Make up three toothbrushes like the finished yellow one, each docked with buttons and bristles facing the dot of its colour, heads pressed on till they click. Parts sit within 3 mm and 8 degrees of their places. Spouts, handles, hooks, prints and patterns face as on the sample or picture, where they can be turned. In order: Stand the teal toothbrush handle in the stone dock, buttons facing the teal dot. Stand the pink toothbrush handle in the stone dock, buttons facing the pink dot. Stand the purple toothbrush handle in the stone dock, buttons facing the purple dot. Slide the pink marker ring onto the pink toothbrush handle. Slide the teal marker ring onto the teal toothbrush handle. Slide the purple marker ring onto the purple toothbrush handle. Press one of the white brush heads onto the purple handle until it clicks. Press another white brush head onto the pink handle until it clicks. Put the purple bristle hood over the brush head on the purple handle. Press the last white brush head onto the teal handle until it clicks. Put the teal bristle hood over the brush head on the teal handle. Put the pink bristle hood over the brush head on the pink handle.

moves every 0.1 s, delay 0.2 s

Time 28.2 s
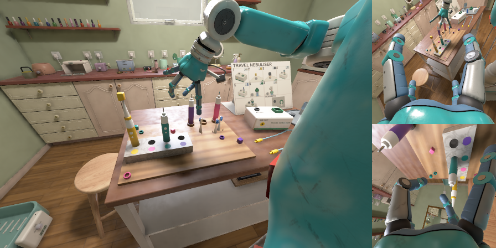C532 R499532354457587523428482433039t500473623i596500608m500527623r405500610e593497341 L414479250548539578586461467126t500573623i573500623m500427623r427500623e398507155 E451533

R516499513494516495500
R516499513495516495500
R516499514496517496500
R516499514497517496500
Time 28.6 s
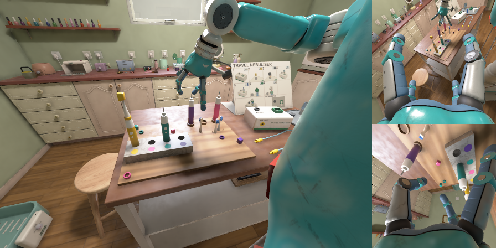C532 R506533360470592524413483454039t500473623i596500608m500527623r405500610e593495342 L414479250548539578586460467126t500573623i573500623m500427623r427500623e398507155 E451533

R516499513497517495500
R516499513497517495500
R516499513498517496500
R516499513499517496500
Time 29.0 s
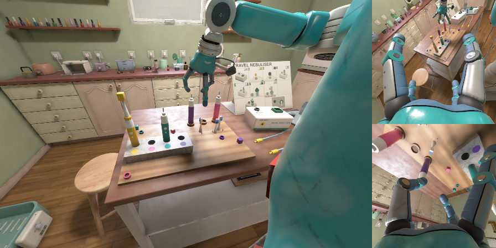C532 R513533366483595526403488480039t500473623i596500608m500527623r405500610e593493342 L414479250548539578586460467126t500573623i573500623m500427623r427500623e398507155 E451533

R516499513499518496500
R516499513500518496500
R516499513500517495500
R516500513501517495500
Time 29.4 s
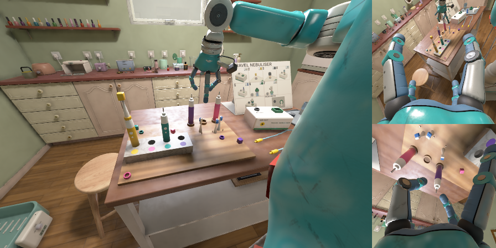C532 R520533372495596527400493507039t500473623i596500608m500527623r405500610e593492343 L414479250548539578586460467126t500573623i573500623m500427623r427500623e398507155 E451533

R516500513501517496500
R516499513502517496500
R516499513503517496500e498493503
R516500513503517496500e500490503
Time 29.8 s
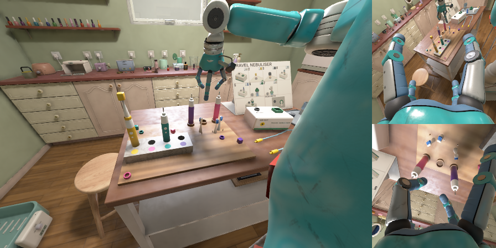C532 R527533379509596528405499533039t500473623i596500608m500527623r405500610e592491344 L414479250548539578586460467126t500573623i573500623m500427623r427500623e398507155 E451533

R516502513503517497500e500493502
R515504513504517496500e498493503
R514506512505516496500e497495503
R512507510505515497500e495501502
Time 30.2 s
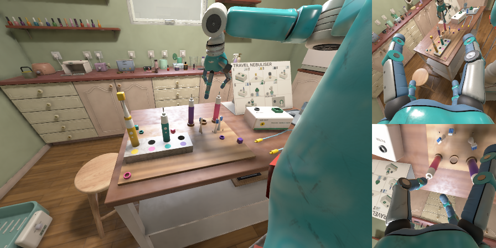C532 R534534384520594528416502554039t500473623i596500608m500527623r405500610e592488345 L414479250548539578586460467126t500573623i573500623m500427623r427500623e398507155 E451533

R510509507505514497500
R506510504504511497500
R502510502503508498500
R501508501502505499500
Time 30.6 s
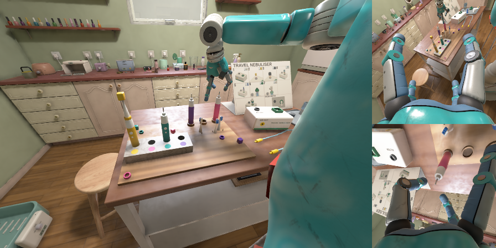C532 R539539388532590529431501572039t500473623i596500608m500527623r405500610e589489345 L414479250548539578586461467126t500573623i573500623m500427623r427500623e398507155 E451533

R501505499
R501502499
R500500499501500500500
hold
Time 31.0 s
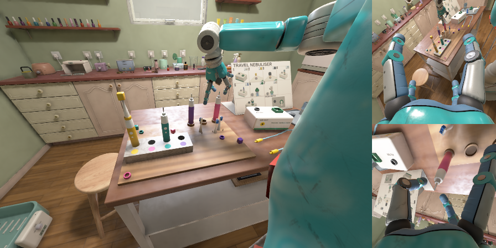C532 R539542388535589529434501575039t500473623i596500608m500527623r405500610e588491345 L414479250548539578586460467126t500573623i573500623m500427623r427500623e398507155 E451533

hold
R501498500
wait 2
R501505500
R501513500499500501500
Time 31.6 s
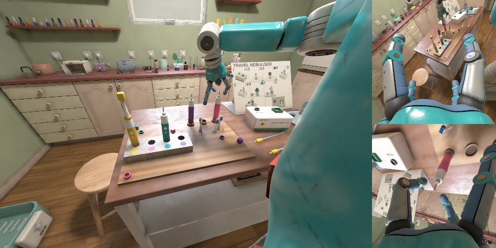C532 R539542388535589530434500576039t500473623i596500608m500527623r405500610e588491345 L414479250548539578586460467126t500573623i573500623m500427623r427500623e398507155 E451533

R501520500
R500523499
R500519499500499500500
R500513500500498499500t500504500m500496500r498500498
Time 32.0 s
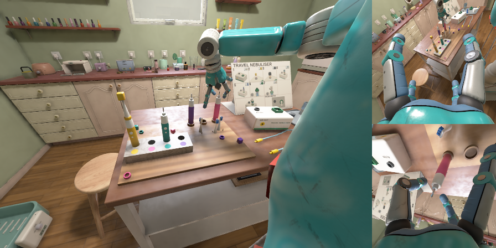C532 R539549389534589529434500576039t500473623i596500608m500527623r405500610e587495344 L414479250548539578586460467126t500573623i573500623m500427623r427500623e398507155 E451533

R501506499m500495500
R500501499500500500500t500504500
R500499500500501501500t500504500m500495500
Rt500504500m500495500
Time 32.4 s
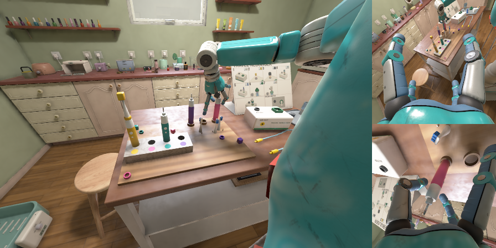C532 R539554388535589529433501574033t500477623i596500608m500523623r406500610e587497344 L414479250548539578586460467126t500573623i573500623m500427623r427500623e398507155 E451533

R501498500501501501500t500504500m500495500
Rt500504500m500495500
Rt500504500m500495500
Rt500504500m500495500
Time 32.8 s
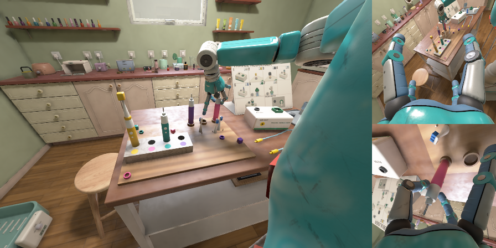C532 R539554389534589530434500575024t500481623i596500608m500518623r406500610e587497344 L414479250548539578586460467126t500573623i573500623m500427623r427500623e398507155 E451533

Rt500503498m500494497r498500498
Rt500508495i496500503m500486492r501500500
R500498499t500514492i495500504m500478487r503500502
R500491499t500515492i495500504m500479487r505500504
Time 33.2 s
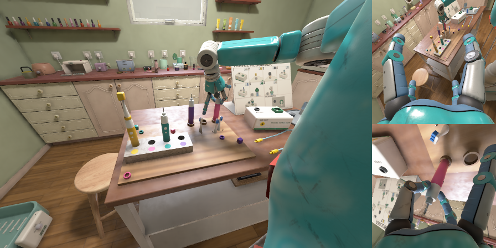C532 R539554389534589530434500575020t500483624i596500608m500517624r406500610e587497344 L414479250548539578586460467126t500573623i573500623m500427623r427500623e398507155 E451533

R500483499t500515492i495500504r504500503
R498476498498496500500i495500504r503500502
R494473495495491501500i495500504r502500501
R488472491494486501500i494500504
